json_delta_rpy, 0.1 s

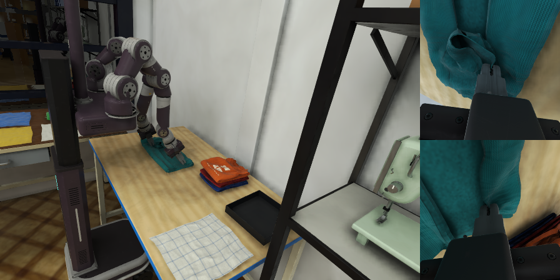R 392 -151 25, 50 -15 -85, 87 9 49, 3. L 317 113 34, 39 15 -91, -92 10 -38, 3. Base. Camera -218 -1180 711, 55 73 -41, 82 -56 11

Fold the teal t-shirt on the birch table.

{"right": {"position": {"x": -1.3, "y": -0.2, "z": 0.6}, "grip": 0.06}, "left": {"grip": 0.01}}
